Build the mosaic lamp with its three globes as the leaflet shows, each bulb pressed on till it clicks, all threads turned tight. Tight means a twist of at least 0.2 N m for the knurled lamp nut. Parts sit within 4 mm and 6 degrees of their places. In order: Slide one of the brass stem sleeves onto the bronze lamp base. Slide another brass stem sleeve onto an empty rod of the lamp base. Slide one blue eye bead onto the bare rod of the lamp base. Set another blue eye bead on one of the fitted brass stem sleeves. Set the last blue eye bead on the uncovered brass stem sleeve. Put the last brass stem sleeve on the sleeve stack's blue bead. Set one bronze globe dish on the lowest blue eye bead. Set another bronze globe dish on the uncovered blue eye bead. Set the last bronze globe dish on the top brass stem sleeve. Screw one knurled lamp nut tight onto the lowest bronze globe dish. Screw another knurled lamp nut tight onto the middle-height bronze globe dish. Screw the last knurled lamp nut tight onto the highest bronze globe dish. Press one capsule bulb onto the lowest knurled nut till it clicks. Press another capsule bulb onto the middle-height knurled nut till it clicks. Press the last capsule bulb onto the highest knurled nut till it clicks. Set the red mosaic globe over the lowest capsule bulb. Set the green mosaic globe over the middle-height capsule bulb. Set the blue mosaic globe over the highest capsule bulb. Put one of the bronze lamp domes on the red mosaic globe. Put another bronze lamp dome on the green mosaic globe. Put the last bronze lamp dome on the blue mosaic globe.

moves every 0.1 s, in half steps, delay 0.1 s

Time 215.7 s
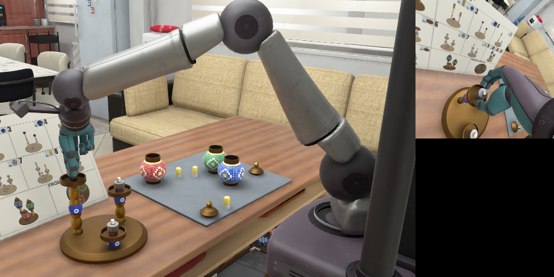C518 R424594474502600499456502590034t515522624i524571625m506571625r490541564l478540557e520509449

R504496499500368503500l500500501e559486612
R503496500500376503500
R501494501499380504500
R501492501497382503500
R500492503497378503500l501499501
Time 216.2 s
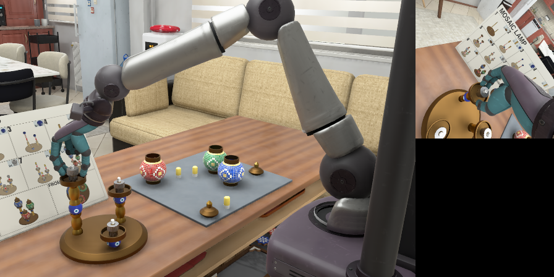C518 R425595473503600502402503518034t515522624i524571625m506571625r490541566l478540559e532507471

R500488506496372504500e495628670
R500488506494366503500e470648641
R502490507494364503500
R502494507494362500500
R503498506494360500500
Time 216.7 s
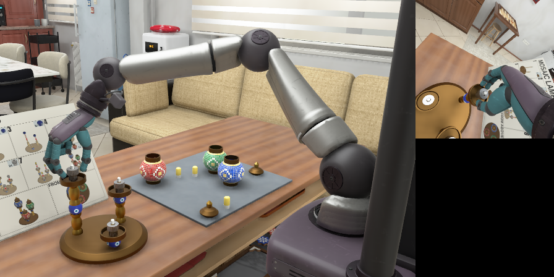C518 R424594473501600503419503441034t515522624i524571625m506571625r490541566l479539560e529530501

R504500504496368499500t500504500i500496500m500495500
R504500501496386499500
R507500498497414497500t500504500m500495500
R507500498499448496500t500504500i500496500m500495500
Rm500495500
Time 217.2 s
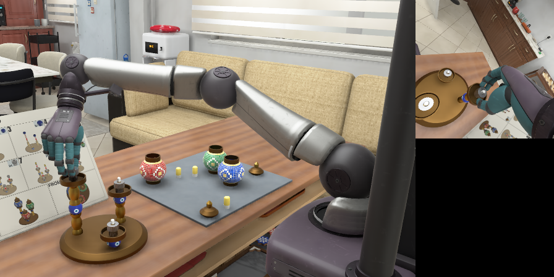C518 R423593474498600501497501400027t515525624i524568625m506567625r490541566l479539560e507550494

Rt500503500i500496500m500495500
Rt500499500i500496500m500499500
Rt500501500i499500500m500499499
Rt501509498i499497499m500495498r500500499l500501499
R504500501500518500500t501516496i499495498m500492497r500500497l500500497
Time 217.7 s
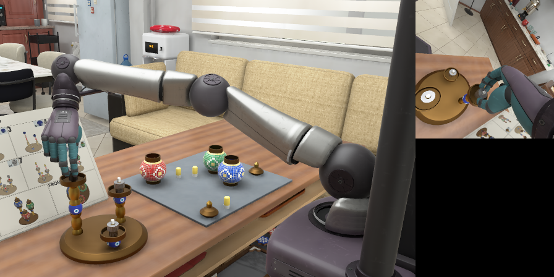C518 R424593473500600501513501401022t515527624i524564625m506563626r490541566l479539560e503552489

R504498501500544500500t502518494i499492497m500491496l501500497
R504498501499578501500t502517495r500500497l501500497e586454580
R504498501499608501500t502517495i499492498m499490496r500500497l501501497
R504496501500628503500
R506498500500636503500r500500497l500500498
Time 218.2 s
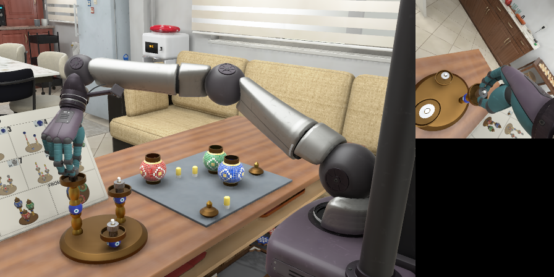C518 R424594474501600501477501403018t515530624i524564625m507562625r490541562l479539556e514545500

R506498500499638504500r500500497l500500498e600376485
R504500499499638504500
R504500499499634504500t503517495r500501497l500501498
R504500499499630504500
R506500500499626504500
